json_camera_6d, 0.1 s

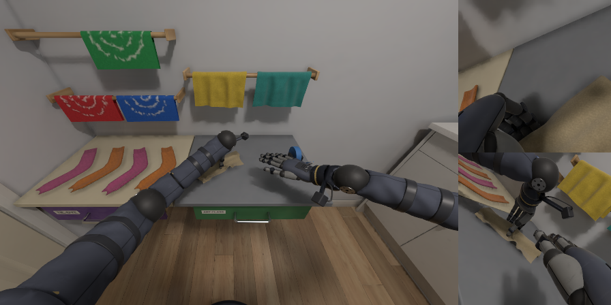R 181 104 564, -25 55 80, -62 -72 30, 30, tips 55 104 75, 26 144 97, 4 154 102, -17 145 98, -40 123 86. L -56 50 735, 0 78 63, 56 52 -65, 38, tips 15 -19 124, 21 -72 125, 4 -72 125, -12 -72 122, -27 -75 109. Base. Head 0 39. Camera 1318, 0 -78 -63
{"right": {"position": [0.181, 0.104, 0.564], "rotation": [-0.743, 0.421, -0.520, -0.621, -0.723, 0.302], "gripper": 0.030, "thumb": [0.055, 0.104, 0.075], "index": [0.026, 0.144, 0.097], "middle": [0.004, 0.154, 0.102], "ring": [-0.017, 0.145, 0.098], "little": [-0.040, 0.123, 0.086]}, "left": {"position": [-0.056, 0.050, 0.735], "rotation": [0.831, -0.346, 0.435, 0.556, 0.522, -0.647], "gripper": 0.038, "thumb": [0.015, -0.019, 0.124], "index": [0.021, -0.072, 0.125], "middle": [0.004, -0.072, 0.125], "ring": [-0.012, -0.072, 0.122], "little": [-0.027, -0.075, 0.109]}, "base": [0.000, 0.000, 0.000], "head": [-0.001, 0.681]}

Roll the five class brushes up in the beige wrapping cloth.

{"right": {"position": [0.181, 0.104, 0.564], "rotation": [-0.743, 0.421, -0.520, -0.621, -0.723, 0.302], "gripper": 0.030, "thumb": [0.055, 0.104, 0.075], "index": [0.026, 0.144, 0.097], "middle": [0.004, 0.153, 0.102], "ring": [-0.017, 0.145, 0.098], "little": [-0.040, 0.122, 0.086]}, "left": {"position": [-0.055, 0.051, 0.733], "rotation": [0.832, -0.346, 0.434, 0.555, 0.522, -0.648], "gripper": 0.021, "thumb": [0.015, -0.023, 0.124], "index": [0.021, -0.067, 0.125], "middle": [0.004, -0.067, 0.125], "ring": [-0.012, -0.067, 0.122], "little": [-0.027, -0.071, 0.109]}, "base": [0.000, 0.000, 0.000], "head": [-0.002, 0.681]}
